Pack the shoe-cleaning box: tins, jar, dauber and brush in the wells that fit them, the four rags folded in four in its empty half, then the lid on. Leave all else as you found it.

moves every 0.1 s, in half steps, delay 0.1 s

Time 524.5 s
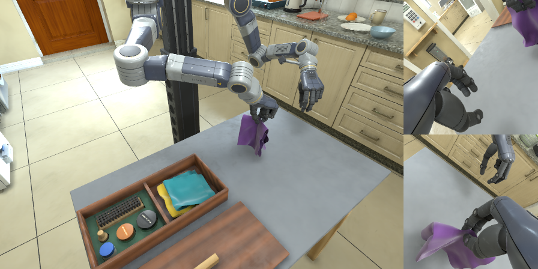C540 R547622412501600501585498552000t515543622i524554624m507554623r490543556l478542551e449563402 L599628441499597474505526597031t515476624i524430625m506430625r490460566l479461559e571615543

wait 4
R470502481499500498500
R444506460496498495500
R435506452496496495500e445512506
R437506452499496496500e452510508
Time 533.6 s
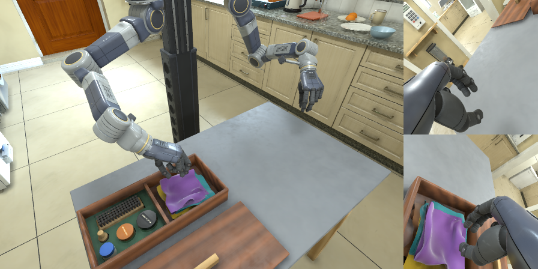C540 R476630361512598485597491521025t515527624i523566626m506566625r490540566l479539559e401573422 L598627441499597474505526597031t515476624i524430625m506430625r490460566l479461559e572615543

hold
hold
R499498503 B500499500
B504493500
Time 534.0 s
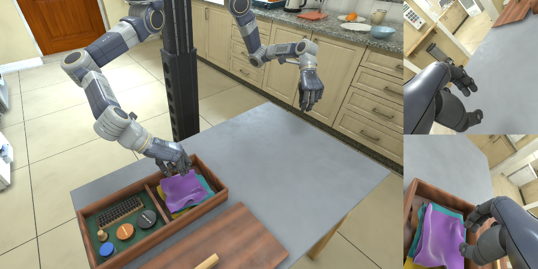C540 R476630361512598485597491521025t515527624i523566626m506566625r490540566l479539559e401573422 L598628441499597474505526597031t515476624i524430625m506430625r490460566l479461559e572615543

B511481500
B518469500
B524459499
B528453499
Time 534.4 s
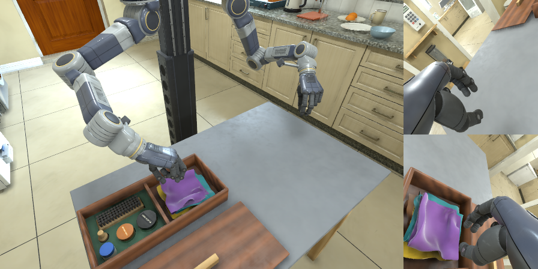C540 R471630352512598485597491521025t515527624i523566626m506566625r490540566l479539559e397573414 L594628432499597474505526596031t515476624i524430625m506430625r490460566l479461559e568615535

B528451500
B526454500
B523461500
B518471499
